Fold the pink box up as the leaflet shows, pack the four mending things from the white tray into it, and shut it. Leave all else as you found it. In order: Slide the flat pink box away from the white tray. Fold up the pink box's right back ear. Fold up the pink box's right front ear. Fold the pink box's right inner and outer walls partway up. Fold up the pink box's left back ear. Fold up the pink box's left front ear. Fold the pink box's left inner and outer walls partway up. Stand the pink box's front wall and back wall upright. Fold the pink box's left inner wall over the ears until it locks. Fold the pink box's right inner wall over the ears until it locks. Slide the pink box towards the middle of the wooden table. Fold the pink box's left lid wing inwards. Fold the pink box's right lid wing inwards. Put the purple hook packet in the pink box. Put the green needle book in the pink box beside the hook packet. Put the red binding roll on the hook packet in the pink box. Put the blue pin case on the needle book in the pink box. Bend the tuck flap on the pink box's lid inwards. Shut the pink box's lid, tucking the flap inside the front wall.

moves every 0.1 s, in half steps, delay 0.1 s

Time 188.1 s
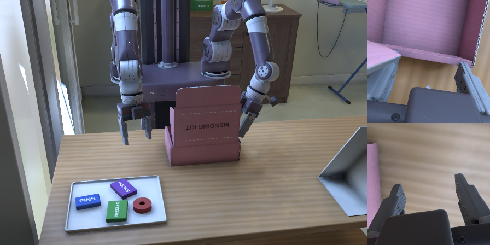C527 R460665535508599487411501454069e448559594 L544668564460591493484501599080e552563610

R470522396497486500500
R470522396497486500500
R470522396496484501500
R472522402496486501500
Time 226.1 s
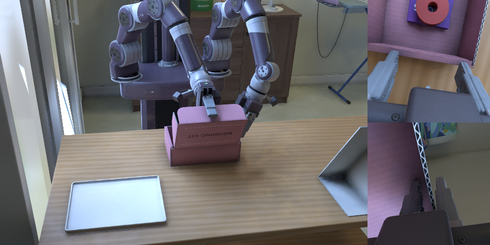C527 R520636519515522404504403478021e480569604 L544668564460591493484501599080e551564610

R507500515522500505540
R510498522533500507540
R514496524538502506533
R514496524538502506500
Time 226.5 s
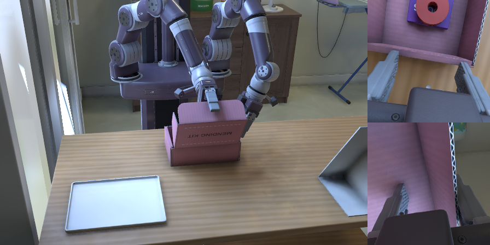C527 R522635522515535407506406466069e478565607 L544668564460591493484501599080e552564610

R516496526538500506500
R516492526538500506500
R516492526539502504500
R514492524538502506500
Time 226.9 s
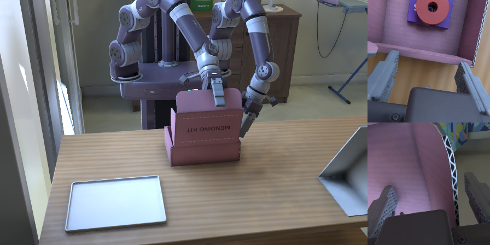C527 R525634527512559420510419442094e476559610 L544668564460591493484501599080e551563610

R516494526538500506500
R515496522531498503500
hold
hold
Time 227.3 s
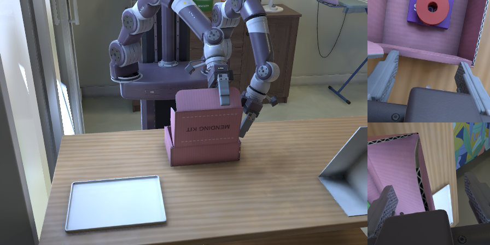C527 R528633532510578438513437424094e476557609 L544668564460591493484501599080e551563610

hold
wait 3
R497500500
hold
hold
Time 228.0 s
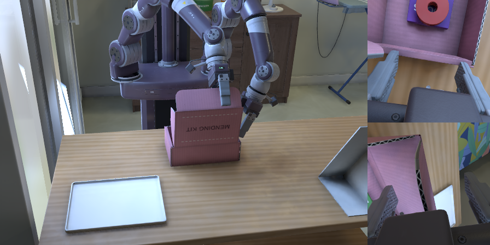C527 R528633533510578439513438423094e476557609 L544668564460591493484501599080e551563610

hold
R494510531506500501500
R489522557508500501500
R491538546510500502500
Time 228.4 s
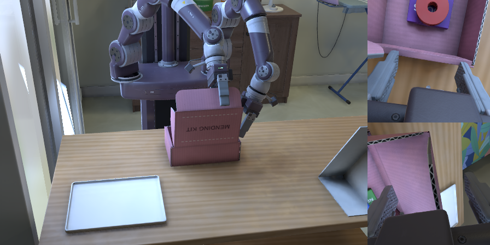C527 R528634537510580441513440421094e476556610 L544668564460591493484501599080e551563610

R494548525510500502500
R492534545512500503500
R487514580515500503500
R484512598518500503500
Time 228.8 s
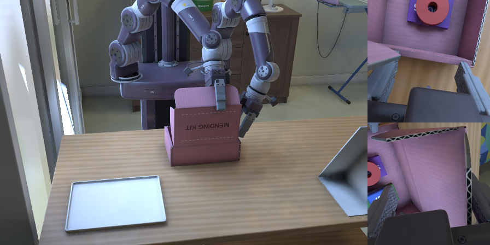C527 R526641547509584447514446417094e476556612 L544668564460591493484501599080e551563610

R481522597524500504500
R483534591529500505500
R484546585533500507500
R488556571538500506500
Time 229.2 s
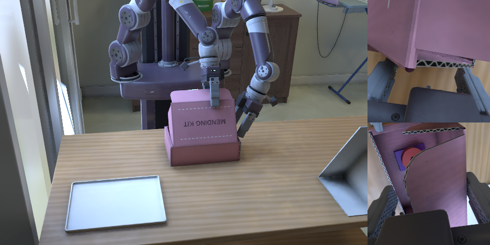C527 R523646567506592462515461409094e473552619 L544668564460591493484501599080e552564610

R490560554539502507500
R494558531535502505500
R498552510529500505500
R502530483518500503500
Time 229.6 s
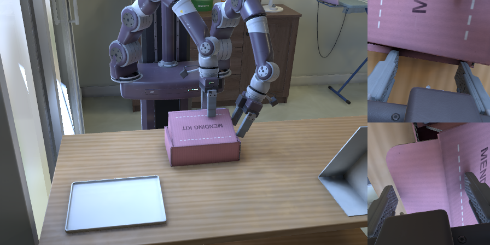C527 R521659576502599488516487402094e478557613 L544668564460591493484501599080e552563610

R504508466508500501500
R506494459
R506490459
R506498457
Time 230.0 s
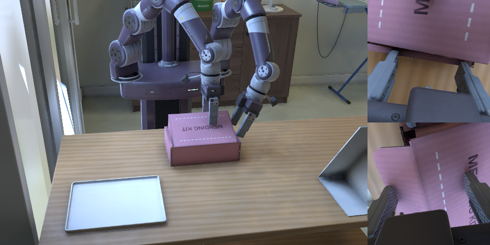C527 R522660570501600492516491402094e479559609 L544668564460591493484501599080e551563610

R506510457
R506518459
R504522463
R502520478500500500500
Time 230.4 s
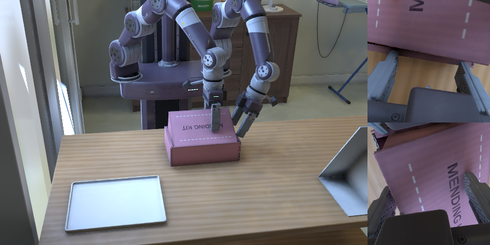C527 R524662561501600492516492402094e481563604 L544668564460591493484501599080e551563610

R499518493503500500500
R500516503504500502500
R498518507507500502500
R497518512
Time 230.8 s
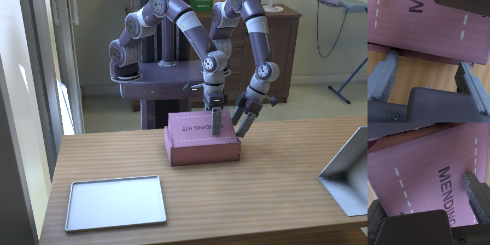C527 R524663560501600492516492402094e482566602 L544668564460592493484501599080e552564610

R495518519506500501500
R493516526504500502500
R493514533504500502500
R489514544501498502500
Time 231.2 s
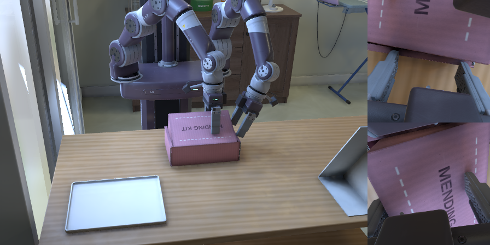C527 R524664562502599489515489402094e482564603 L544668564460591493484500599080e552563610

R491512546498498501500 L497514503502498496500
R491512546497498500500
R492514545497500500500
R491514540497500500500
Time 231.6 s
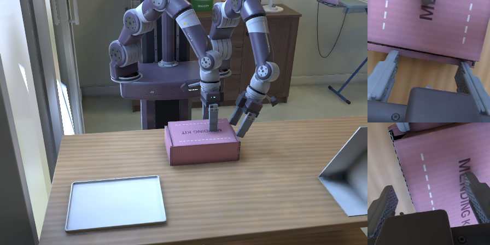C527 R522667570503599485516484402094e482562608 L544668564460592493485500599080e551563610

R492516535497498500500
R494516525
R495514519501500502500
R498508510
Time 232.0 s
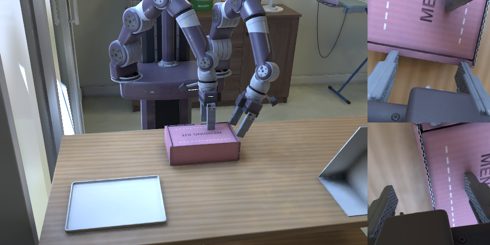C527 R521670577503598482516482403094e482561612 L544668564461592493485500599080e551563610

hold
hold
R497482505 L501490504
R492458506 L508464509500496497500
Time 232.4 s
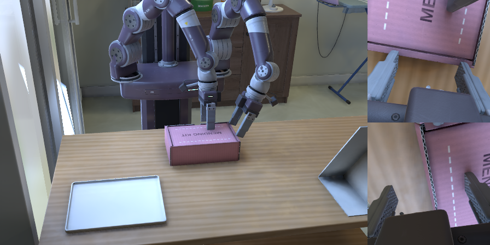C527 R521670577503598482516482403094e482561613 L544668564461592494484500599080e551563610

R478442515 L512434524493490495500
R462440526 L513418541488484492500
R451442532 L514414550484482490500
R444444532 L513422548485482491500
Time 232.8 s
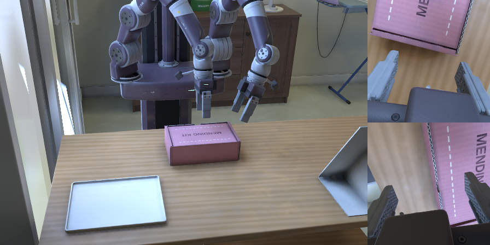C527 R516658581503598483516482403094e475554618 L547654570465593485476507597080e548555622

R443446531 L509452531493488495500
R449452529 L503484510499496498500
R467470516 L500498500
hold
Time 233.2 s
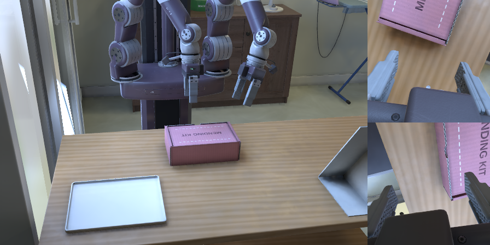C527 R505647587503598483516482403094e461546626 L549646575469592477470513594080e544548636

hold
hold
hold
hold
L498498504
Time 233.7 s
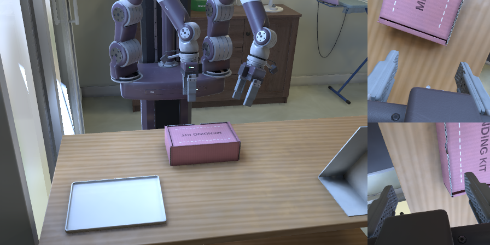C527 R504647587502599483516483403094e459545627 L549646575469592478470513595080e544548636

R498498504
L498498504
hold
hold
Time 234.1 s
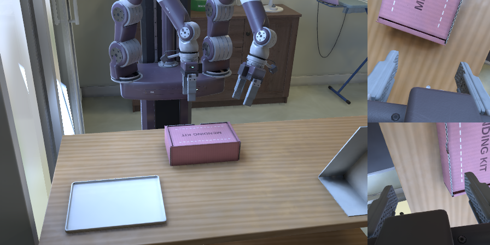C527 R504647588502599483516483403094e459545627 L549646575469592478470513595080e544548636

hold
hold
hold
hold
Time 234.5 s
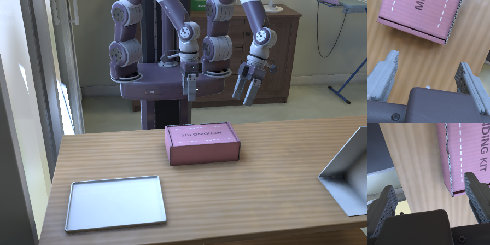C527 R504647588502599483516483403094e459545627 L549646575469592478470513595080e544548636

hold
hold
hold
hold
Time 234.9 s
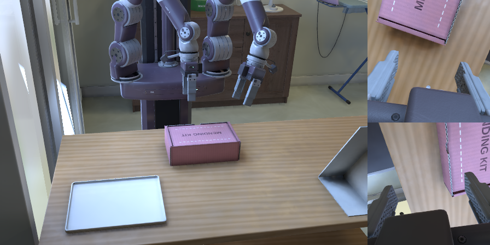C527 R504647588502599483516483403094e459545627 L549646575469592478470513595080e544548636

done
